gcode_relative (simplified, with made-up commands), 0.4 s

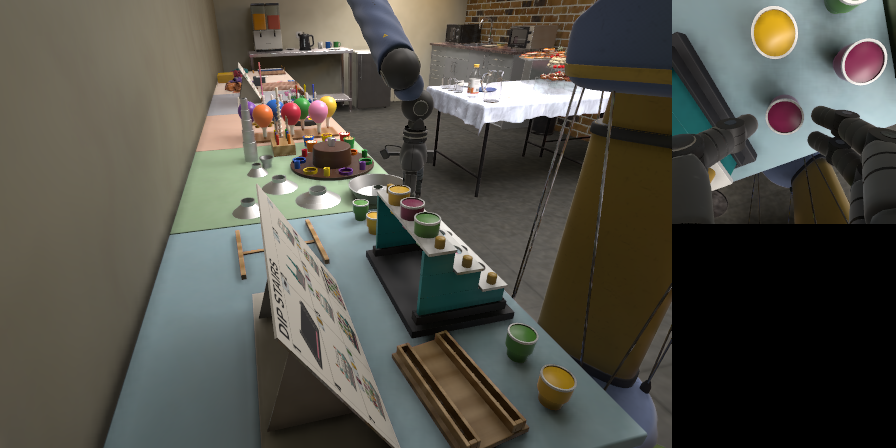R 412 -404 91, 1 0 -100, -82 -57 0, 56, tips 0 -40 177, 15 38 178, -15 38 178. Base. Camera 1178 184 543, -57 -67 -47, -75 66 -3

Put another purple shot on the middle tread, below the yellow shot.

G91 G1 X-0.2 Y-0.1 Z-2.1 A0.0 B0.0 C0.0 S55.9
